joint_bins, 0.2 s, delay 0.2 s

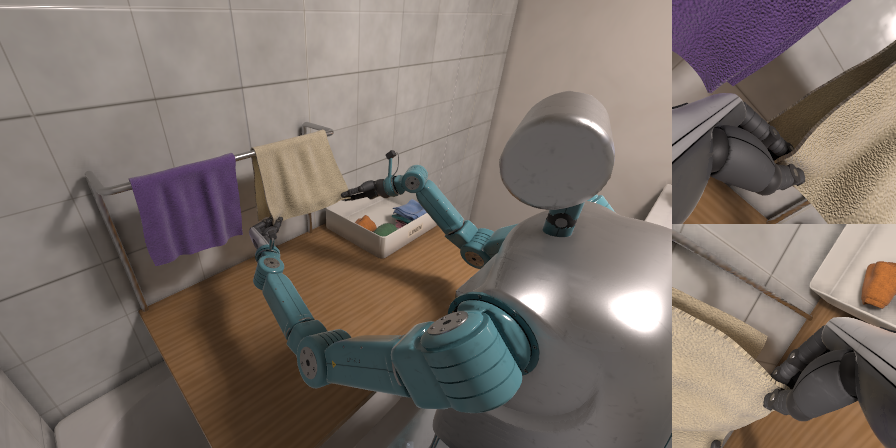R joints 49 13 -15 99 29 -72 114, 661 -113 300, 51 85 -14, 65 -49 -58, 0, tips 15 36 125, 22 49 125, 5 48 126. L joints 53 9 -19 57 92 -20 27, 745 93 256, 38 -92 10, -92 -37 8, 0, tips 15 -37 125, 21 -51 126, 4 -49 126. Torso joints 305. Base. Camera -27 539 762, 64 -57 -51, -67 -74 -1

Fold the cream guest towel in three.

128 128 128 128 128 128 128 0 128 128 128 128 128 128 128 128 128 128 128 128 128 128 128 128 0 128 128 128 128 128 128 128 128 128 128 128 128 128
